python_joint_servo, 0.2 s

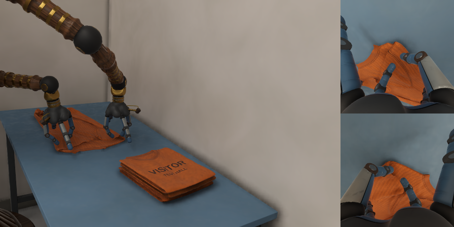R joints 48 61 -118 75 65 -59 -129, 650 -308 845, 0 0 -100, -99 17 0, 34, tips 0 -27 179, 146 0 157, 0 26 179, -146 0 157. L joints -87 10 29 82 -13 -84 48, 376 -239 848, 18 -3 -98, -97 17 -18, 25, tips 0 25 181, 146 0 157, 0 -20 179, -146 0 157. Torso joints 613. Base. Camera -290 -1683 1489, 66 69 -30, 74 -67 7
right.servo_j([0.845, 1.069, -2.054, 1.313, 1.126, -1.029, -2.252])
right.gripper.move(0.034)
right.move_thumb(0.000, -0.027, 0.179)
right.move_index(0.146, 0.000, 0.157)
right.move_middle(0.000, 0.026, 0.179)
right.move_ring(-0.146, 0.000, 0.157)
left.servo_j([-1.510, 0.180, 0.499, 1.439, -0.224, -1.471, 0.846])
left.gripper.move(0.025)
left.move_thumb(0.000, 0.025, 0.181)
left.move_index(0.146, 0.000, 0.157)
left.move_middle(0.000, -0.020, 0.179)
left.move_ring(-0.146, 0.000, 0.157)
torso.move(0.613)
base.move(0.000, 0.000, 0.000)

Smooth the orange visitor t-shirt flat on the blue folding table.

right.servo_j([0.852, 1.079, -2.050, 1.333, 1.130, -1.043, -2.248])
right.move_index(0.146, 0.000, 0.158)
right.move_middle(0.000, 0.027, 0.179)
left.servo_j([-1.504, 0.176, 0.498, 1.475, -0.210, -1.515, 0.822])
left.gripper.move(0.023)
left.move_thumb(0.000, 0.021, 0.179)
left.move_middle(0.000, -0.021, 0.179)
